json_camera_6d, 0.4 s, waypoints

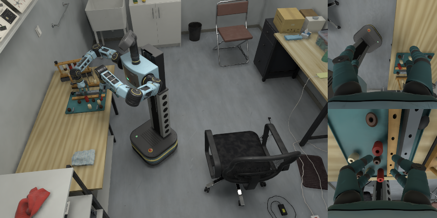R -703 -156 2056, 15 66 74, -6 -74 67, 39, tips 18 -27 131, 19 28 131, -19 27 131, -19 -26 131. L -402 -102 1667, 5 67 74, -100 10 -2, 112, tips 19 66 131, 19 -66 131, -19 -66 131, -19 66 131. Base. Camera 2262, -5 -68 -74
{"right": {"position": [-0.703, -0.156, 2.056], "rotation": [-0.987, 0.147, 0.067, -0.065, -0.739, 0.671], "gripper": 0.039, "thumb": [0.018, -0.027, 0.131], "index": [0.019, 0.028, 0.131], "middle": [-0.019, 0.027, 0.131], "ring": [-0.019, -0.026, 0.131]}, "left": {"position": [-0.402, -0.102, 1.667], "rotation": [0.084, 0.732, -0.676, -0.995, 0.098, -0.016], "gripper": 0.112, "thumb": [0.019, 0.066, 0.131], "index": [0.019, -0.066, 0.131], "middle": [-0.019, -0.066, 0.131], "ring": [-0.019, 0.066, 0.131]}, "base": [0.000, 0.000, 0.000]}

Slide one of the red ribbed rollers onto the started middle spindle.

{"right": {"position": [-0.697, -0.141, 2.052], "rotation": [-0.987, 0.153, 0.056, -0.075, -0.733, 0.676], "gripper": 0.039, "thumb": [0.018, -0.028, 0.131], "index": [0.019, 0.028, 0.131], "middle": [-0.019, 0.027, 0.131], "ring": [-0.019, -0.026, 0.131]}, "left": {"position": [-0.401, -0.103, 1.667], "rotation": [0.083, 0.735, -0.673, -0.995, 0.099, -0.014], "gripper": 0.112, "thumb": [0.019, 0.066, 0.131], "index": [0.019, -0.066, 0.131], "middle": [-0.019, -0.066, 0.131], "ring": [-0.019, 0.066, 0.131]}, "base": [0.000, 0.000, 0.000]}
